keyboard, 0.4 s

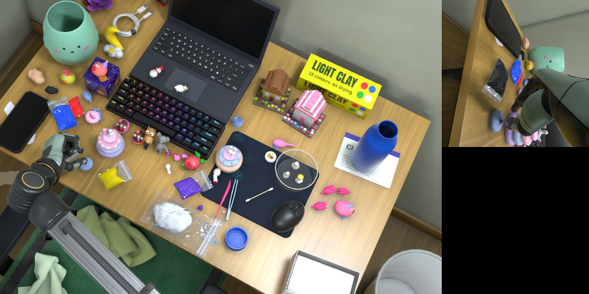R -232 1433 562, 62 74 25, -37 0 93, 4, tips 15 33 124, 16 60 125, 6 44 75, -10 40 66. Camera 1470, 7 92 38, 100 -8 0

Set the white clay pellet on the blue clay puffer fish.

> r18
